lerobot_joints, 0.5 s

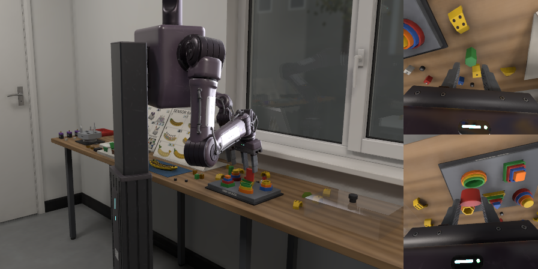R joints -9 10 -32 116 -12 -93 35, 365 -48 123, 17 3 -98, -18 98 0, 41. L joints 61 54 -94 100 -55 -27 124, 444 239 76, 17 -1 -98, 7 100 0, 42. Torso joints 826. Base. Camera -483 -1344 556, 43 88 -19, 90 -44 1
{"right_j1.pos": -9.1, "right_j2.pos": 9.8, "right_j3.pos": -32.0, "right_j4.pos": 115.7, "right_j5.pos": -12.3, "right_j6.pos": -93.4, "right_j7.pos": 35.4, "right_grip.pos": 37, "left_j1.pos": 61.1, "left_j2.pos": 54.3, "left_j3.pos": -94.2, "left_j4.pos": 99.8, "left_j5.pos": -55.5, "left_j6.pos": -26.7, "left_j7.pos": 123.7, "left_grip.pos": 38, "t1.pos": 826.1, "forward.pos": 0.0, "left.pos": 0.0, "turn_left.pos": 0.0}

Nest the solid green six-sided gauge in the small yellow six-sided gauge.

{"right_j1.pos": -10.4, "right_j2.pos": 10.2, "right_j3.pos": -33.4, "right_j4.pos": 116.2, "right_j5.pos": -14.3, "right_j6.pos": -92.2, "right_j7.pos": 32.9, "right_grip.pos": 28, "left_j1.pos": 61.2, "left_j2.pos": 54.3, "left_j3.pos": -94.2, "left_j4.pos": 99.9, "left_j5.pos": -55.5, "left_j6.pos": -26.8, "left_j7.pos": 123.7, "left_grip.pos": 38, "t1.pos": 826.1, "forward.pos": 0.0, "left.pos": 0.1, "turn_left.pos": 0.0}
